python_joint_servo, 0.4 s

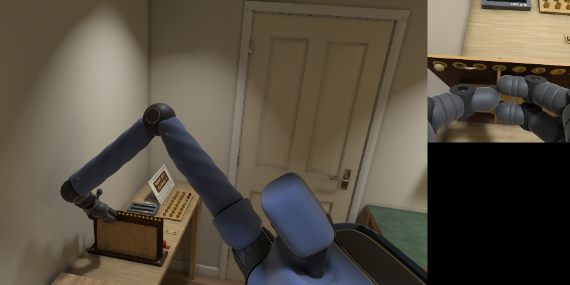R joints -35 137 -9 97 -68 6 -41, 556 -889 204, -27 -59 -76, -91 42 0, 0, tips 0 -11 157, 15 8 159, -15 8 159. Torso joints 646. Base. Camera 442 474 1073, -26 -91 -33, -97 25 7
arm.servo_j([-0.607, 2.387, -0.158, 1.693, -1.181, 0.111, -0.714])
arm.gripper.move(0.000)
arm.move_thumb(0.000, -0.011, 0.157)
arm.move_index(0.015, 0.008, 0.159)
arm.move_middle(-0.015, 0.008, 0.159)
torso.move(0.646)
base.move(0.000, 0.000, 0.000)

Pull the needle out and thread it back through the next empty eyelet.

arm.servo_j([-0.656, 2.394, -0.130, 1.696, -1.235, 0.054, -0.679])
arm.move_thumb(0.000, -0.010, 0.157)
arm.move_index(0.015, 0.007, 0.159)
arm.move_middle(-0.015, 0.007, 0.158)
base.move(0.000, 0.000, -0.001)
